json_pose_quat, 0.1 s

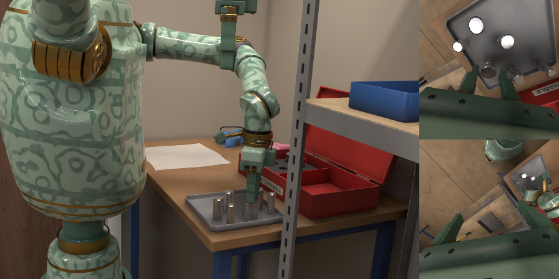R 327 -250 389, 0 0 -100, 0 100 0, 110. L 410 -42 66, 0 1 -100, 26 96 1, 40. Base. Camera 311 -1039 449, -1 97 -25, 100 2 5
{"right": {"position": [0.327, -0.250, 0.389], "rotation": [0.001, 0.000, -1.000, 0.000], "gripper": 0.110}, "left": {"position": [0.410, -0.042, 0.066], "rotation": [0.000, -0.133, -0.991, -0.006], "gripper": 0.040}, "base": [0.000, 0.000, 0.000]}

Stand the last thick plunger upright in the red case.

{"left": {"position": [0.410, -0.042, 0.052]}}
